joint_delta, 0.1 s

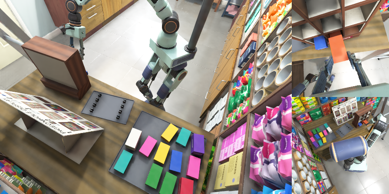R joints 35 39 11 88 18 45 -76, 602 -189 989, 29 23 -93, 61 -79 0, 52. Torso joints 397. Base. Camera 669 684 1656, -35 -46 -82, -85 52 7

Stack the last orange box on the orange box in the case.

R465519495465493503536498 B500500500
